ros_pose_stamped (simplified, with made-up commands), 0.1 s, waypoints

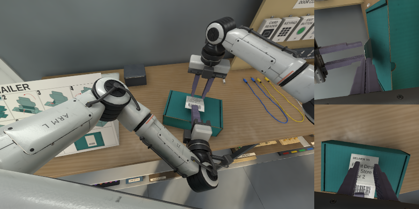R 561 -93 124, -1 0 -100, -9 -100 0, 34. L 481 -79 119, 98 3 -20, -20 2 -98, 0. Base. Head 10 52. Camera 144 14 554, 61 11 -79, 17 -98 0
right_pose: {position: {x: 0.5611, y: -0.0928, z: 0.1238}, orientation: {x: 0.999, y: -0.046, z: -0.006, w: 0.001}}
right_gripper: {position: 0.0338}
left_pose: {position: {x: 0.4811, y: -0.0785, z: 0.1193}, orientation: {x: -0.550, y: 0.547, z: -0.434, w: 0.458}}
left_gripper: {position: 0.0002}
base: {forward: 0.0000, left: 0.0000, turn_left: 0.000}
head: {pan: 0.174, tilt: 0.908}

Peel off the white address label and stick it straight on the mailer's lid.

right_pose: {position: {x: 0.5586, y: -0.0872, z: 0.0968}, orientation: {x: 0.999, y: -0.045, z: -0.003, w: -0.013}}
right_gripper: {position: 0.0329}
left_pose: {position: {x: 0.4762, y: -0.0782, z: 0.1014}, orientation: {x: -0.552, y: 0.546, z: -0.432, w: 0.459}}
left_gripper: {position: 0.0000}
base: {forward: 0.0001, left: 0.0001, turn_left: 0.000}
head: {pan: 0.172, tilt: 0.906}
